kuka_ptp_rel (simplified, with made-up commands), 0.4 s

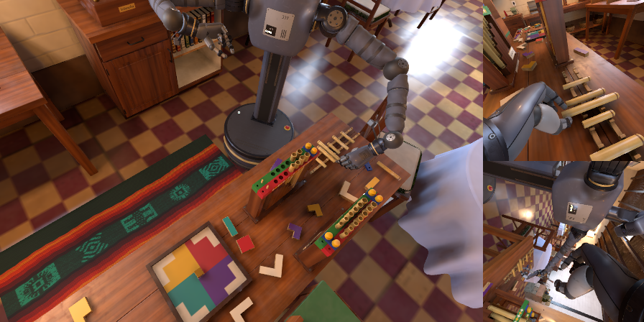R joints 91 65 -80 109 -21 71 37, 420 -122 1121, 31 84 -44, -93 35 2, 14, tips 15 27 124, 15 67 125, 6 43 74, -10 40 66, -21 39 60. L joints 42 73 -62 67 134 -60 -53, 473 461 787, -22 -37 -90, -86 51 0, 8, tips 15 -31 125, 15 -64 126, 6 -43 74, -10 -40 66, -21 -39 59. Torso joints 654. Base. Camera 1237 173 1730, -52 -12 -84, -33 94 8

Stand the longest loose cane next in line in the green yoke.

R: GRIP(13.9)
L: PTP_REL {A1 -0.32, A2 -0.54, A3 0.04, A4 -0.74, A5 0.08, A6 0.05, A7 -0.55}
L: GRIP(0.1)
L: SET_thumb({thumb_x 0.2, thumb_y -4.5, thumb_z -1.6})
L: SET_index({index_x 0.9, index_y 7.0, index_z -1.4})
